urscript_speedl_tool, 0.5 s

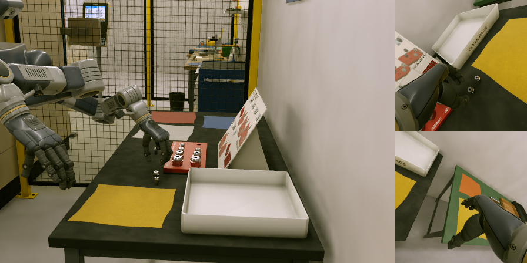R -315 341 827, 0 100 0, 94 0 -34, 96, tips 15 -12 123, 21 106 124, 4 106 125, -13 107 122, -28 104 102. L -132 480 1337, 0 100 1, -90 0 43, 37, tips 15 -21 124, 24 -72 125, 6 -73 125, -10 -40 66, -21 -39 60. Base. Camera 554, 1 27 96, 100 -2 0

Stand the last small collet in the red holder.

speedl(in_tool([0.001, 0.000, 0.000, 0.00, 0.00, 0.00]), a=5) # right
rq_move(0) # right
set_thumb([0.000, 0.000, 0.000]) # right
set_index([0.000, 0.000, 0.000]) # right
set_middle([0.000, 0.000, 0.000]) # right
set_ring([0.000, 0.000, 0.000]) # right
set_little([0.000, 0.000, 0.000]) # right
speedl(in_tool([0.007, -0.003, 0.031, 0.01, 0.01, -0.02]), a=5) # left
rq_move(157) # left
set_thumb([0.000, 0.000, 0.000]) # left
set_index([0.000, 0.000, 0.000]) # left
set_middle([0.000, 0.000, 0.000]) # left
set_ring([0.000, 0.000, 0.000]) # left
set_little([0.000, 0.000, 0.000]) # left
set_base([0.000, 0.000, 0.000])
